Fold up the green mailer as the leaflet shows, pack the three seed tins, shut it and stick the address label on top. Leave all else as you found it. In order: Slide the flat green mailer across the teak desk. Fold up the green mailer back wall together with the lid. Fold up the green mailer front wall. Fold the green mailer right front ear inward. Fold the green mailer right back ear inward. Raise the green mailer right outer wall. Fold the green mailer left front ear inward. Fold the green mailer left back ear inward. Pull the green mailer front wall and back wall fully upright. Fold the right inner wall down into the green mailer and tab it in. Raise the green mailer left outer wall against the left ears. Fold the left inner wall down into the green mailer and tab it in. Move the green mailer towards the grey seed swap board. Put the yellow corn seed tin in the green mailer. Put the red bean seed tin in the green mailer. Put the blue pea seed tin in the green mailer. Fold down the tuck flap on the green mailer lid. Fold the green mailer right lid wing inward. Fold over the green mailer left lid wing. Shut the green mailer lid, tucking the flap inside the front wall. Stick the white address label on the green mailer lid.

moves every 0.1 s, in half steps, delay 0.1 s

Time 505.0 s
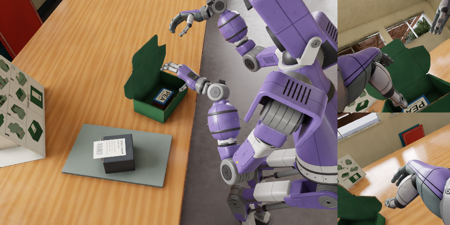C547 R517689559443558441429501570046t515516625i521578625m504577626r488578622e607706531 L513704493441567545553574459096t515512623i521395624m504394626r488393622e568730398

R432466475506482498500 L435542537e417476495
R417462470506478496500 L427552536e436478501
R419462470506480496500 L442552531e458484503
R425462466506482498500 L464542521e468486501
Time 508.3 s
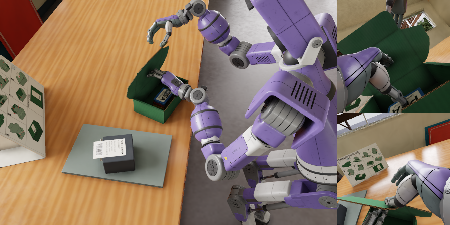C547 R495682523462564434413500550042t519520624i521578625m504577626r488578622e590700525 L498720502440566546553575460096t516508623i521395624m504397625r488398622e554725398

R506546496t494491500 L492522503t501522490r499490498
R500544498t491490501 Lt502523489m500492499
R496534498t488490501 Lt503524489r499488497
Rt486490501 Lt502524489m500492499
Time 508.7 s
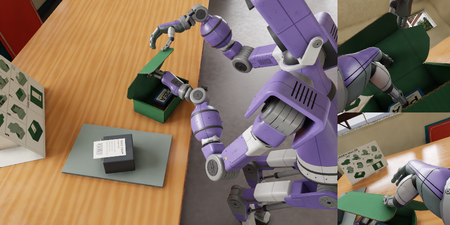C547 R497687523462564433413500550043t523520623i521578625m504577626r488578622e593703524 L498720502440566546553575460096t516508624i521395625m504396625r488398623e554725398

Rt485490500 Lt500525488m500491499r499487496
Rt485490500 Lr498486496
Rt487494499 Lt500525488r499489496
R496500504t492498499 Lt500524488m500497499r499494498
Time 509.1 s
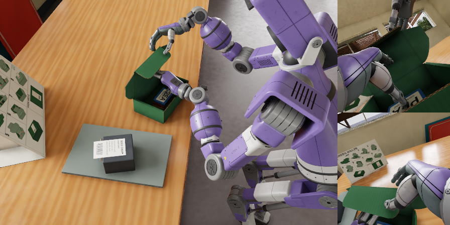C547 R496689522462564433413500550051t513511624i521578625m504577626r488578622e593704524 L497719502441567546554574460096t516511623i521395625m504390625r487389621e553725398

R497480508t495501500 Lm500499499r500497498
R499468518t498503500 Lt500522489m500503500r500499499
R507470536t499505500 Lt500521490m500505501r500501500
R508482550498502500500t501506500 Lt500520490m500505501r500504501
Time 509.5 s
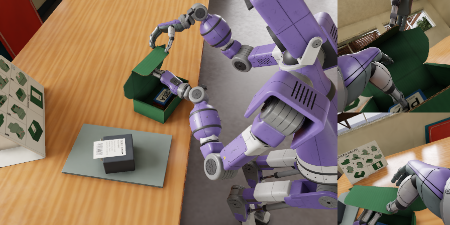C547 R497685524462564433413500549053t509509624i521578625m504577626r488578622e592701525 L497719502441567546554574460096t516512623i521395625m504389624r487385619e553724399

R501490558496506502500t502505500 Lt500519491r501505502
R489502561492512507500t503504500 Lr501505502
R477512562487520509500t504502500 Lt501518491r501504502
R471528564485524511500t504501500 Lr500503501
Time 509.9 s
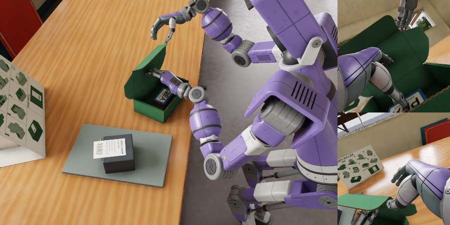C547 R497682536458561433415500553047t511516624i521578625m504577626r488578622e592698529 L497719502442567545554574459096t516512623i521395625m504393625r487390621e552724398

R471548559487524511500t503500500 Lt500518491
R480570546489520509500 Lt500517492
R492588527 Lt500516492
R505580510 Lt500515493
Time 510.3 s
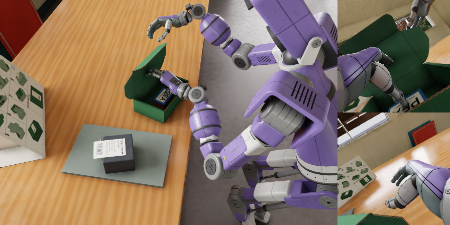C547 R492692548443551435425500566046t515516624i521578625m504577626r488578622e593702526 L497719502442567545554574459096t516512623i521395625m504393625r487393622e552724398

R519544492 Lt501514493
R531514482500496500500 Lt501513494
R532502477500488500500 Lt501512495
R528502474500484498500 Lt501511495
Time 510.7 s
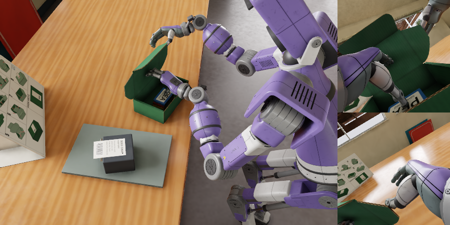C547 R497702546443550434424500565045t515518624i521578625m504577626r488578622e600708524 L497720502441567545554574459096t516510623i521395625m504393625r488393622e553724398

R522502470500482498500t500498500 Lt501511495
R515502465500480500500t500497500 Lt501511495
R509502461498482500500 Lt501510496
R505502457498486500500t500494501
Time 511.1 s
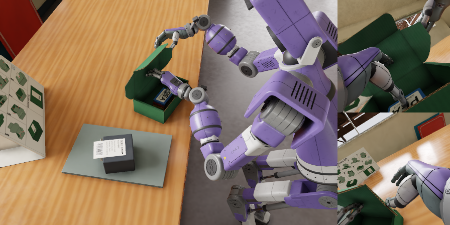C547 R502702539453550428416500555042t515520624i521578625m504577626r488578622e602710524 L497720502441567545553574460096t516509623i521395625m504394625r488393622e553725398

R497502458500490500500 Lt501509496
R491502459t501492501 Lt502509496
R487502461 Lt502508496
R485502463t502495500
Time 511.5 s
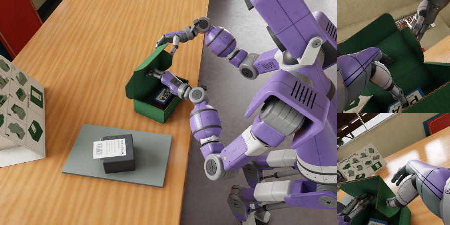C547 R501702531457550425413500550046t514517625i521578625m504577626r488578622e602711522 L497720502441567545553574459096t516508623i521395625m504394625r488393622e553725398

R483500465
R486502473t502499500 Lt501509497
R491502485t502501500
R496502496t502502500
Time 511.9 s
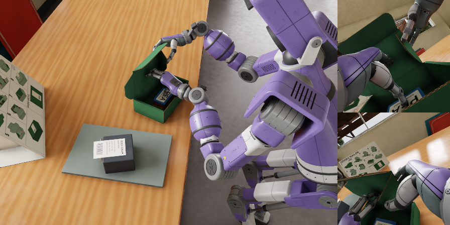C547 R499702524457550425413500550051t514512625i521578625m504577626r488578622e600712519 L497720502441567545554574459096t517508623i521395625m504394625r487393622e553724398

Rt502503500
Rt502503500
Rt502503500
Rt501500500i500496500m500495500r500496500
